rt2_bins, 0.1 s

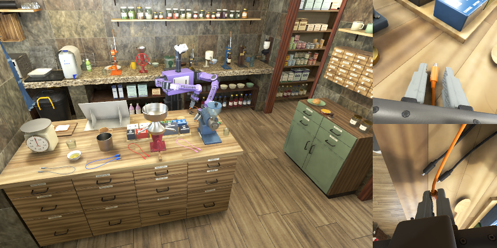R 428 -24 80, -2 -35 -94, 100 -4 0, 11. L 602 -59 18, 25 -80 -54, -95 -30 0, 28. Base. Camera 2202 -1029 1128, -75 40 -53, 46 89 1

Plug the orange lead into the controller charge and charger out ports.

0 128 128 128 128 128 128 255 128 128 128 128 128 128 179 128 128 128
